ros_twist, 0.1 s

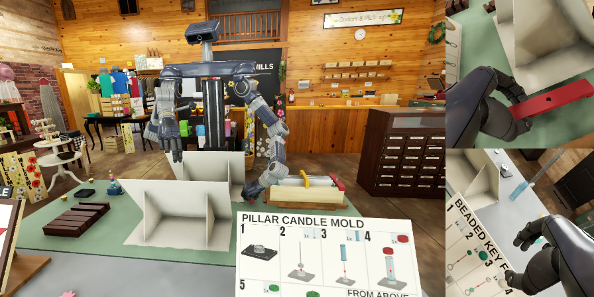R 595 -25 1199, 0 0 -100, 91 42 1, 39, tips 15 20 124, 23 74 126, 7 74 125, -10 41 66, -21 39 60. L 334 248 886, -34 0 -94, 0 100 -1, 22, tips 15 -28 124, 24 -65 126, 6 -65 125, -9 -40 58, -21 -39 53. Base. Camera 1273 236 1446, -94 -13 -30, -12 99 -3

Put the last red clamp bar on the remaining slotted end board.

right_twist: {linear: {x: 0.000, y: 0.000, z: 0.000}, angular: {x: 0.00, y: 0.00, z: 0.00}}
right_gripper: {position: 0.039}
right_thumb: {thumb_x: 0.000, thumb_y: 0.000, thumb_z: 0.000}
right_index: {index_x: 0.000, index_y: 0.000, index_z: 0.000}
right_middle: {middle_x: 0.000, middle_y: 0.000, middle_z: 0.000}
right_ring: {ring_x: 0.000, ring_y: 0.000, ring_z: 0.000}
right_little: {little_x: 0.000, little_y: 0.000, little_z: 0.000}
left_twist: {linear: {x: -0.009, y: 0.057, z: 0.177}, angular: {x: 0.00, y: 0.00, z: 0.00}}
left_gripper: {position: 0.007}
left_thumb: {thumb_x: 0.000, thumb_y: 0.000, thumb_z: 0.000}
left_index: {index_x: 0.000, index_y: 0.000, index_z: 0.000}
left_middle: {middle_x: 0.000, middle_y: 0.000, middle_z: 0.000}
left_ring: {ring_x: 0.000, ring_y: 0.000, ring_z: 0.000}
left_little: {little_x: 0.000, little_y: 0.000, little_z: 0.000}
cmd_vel: {linear: {x: 0.000, y: 0.000}, angular: {z: 0.00}}
